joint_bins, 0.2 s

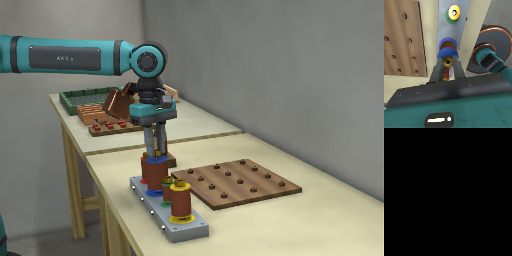R joints 14 -15 110 0 85 -133, 490 -107 141, 0 0 -100, -87 -49 0, 22. Camera 338 -1430 517, 18 95 -24, 98 -19 -5

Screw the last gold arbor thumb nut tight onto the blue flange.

128 128 128 128 128 213 0
